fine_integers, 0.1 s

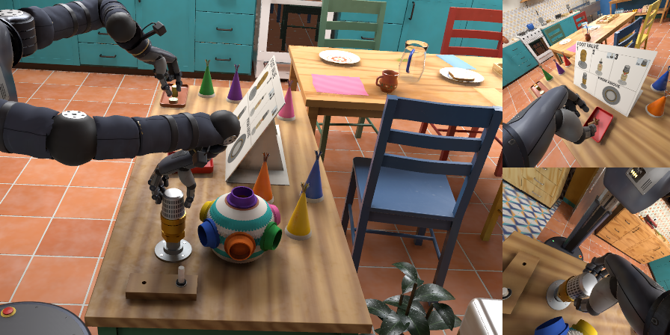R 534 -45 948, 0 1 -100, -99 13 0, 51, tips 15 14 124, 22 80 125, 3 79 125, -12 78 122, -27 80 109. L 459 311 1073, 33 -14 -93, -38 -92 0, 16, tips 15 -25 124, 15 -69 126, 7 -44 74, -10 -40 66, -21 -38 59. Base. Camera 742 -1024 1615, -3 87 -50, 99 8 7
53351,-4462,94812,-20658,23606,105,5097,1499,1375,12428,2162,7996,12550,316,7948,12534,-1244,7777,12199,-2723,7962,10929,45930,31137,107258,29605,-5901,5515,1611,1518,-2509,12432,1529,-6862,12564,652,-4379,7382,-1022,-4008,6574,-2134,-3846,5921,0,0,0

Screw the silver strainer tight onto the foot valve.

53318,-4430,94898,-25548,18277,-27,5118,1501,1373,12430,2158,8017,12549,416,7947,12534,-1242,8044,12196,-2714,8229,10914,45908,31128,107272,29577,-5913,5539,1644,1512,-2497,12441,1489,-6892,12559,644,-4398,7349,-1028,-3998,6577,-2123,-3901,5863,15,2,-1
